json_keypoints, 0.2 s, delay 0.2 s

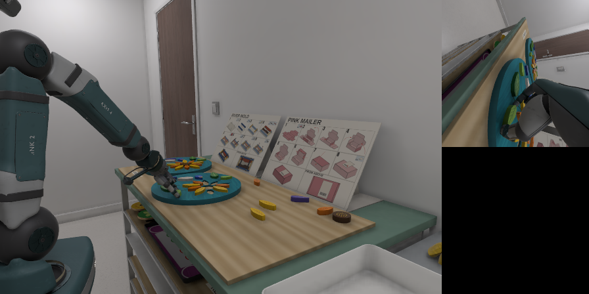R 383 348 44, 57 -4 -82, 6 100 0, 29, tips 15 16 124, 15 75 126, 7 44 67. Base. Camera 313 -607 362, 23 96 -17, 97 -24 -3
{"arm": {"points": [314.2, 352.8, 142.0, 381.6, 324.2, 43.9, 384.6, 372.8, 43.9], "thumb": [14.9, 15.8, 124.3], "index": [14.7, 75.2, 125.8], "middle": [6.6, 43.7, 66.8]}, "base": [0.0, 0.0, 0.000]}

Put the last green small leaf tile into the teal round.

{"arm": {"points": [314.0, 353.2, 150.5, 381.1, 319.1, 52.5, 384.8, 378.2, 52.3], "thumb": [15.0, 10.2, 124.3], "index": [14.7, 83.5, 125.8], "middle": [6.6, 43.7, 69.8]}}
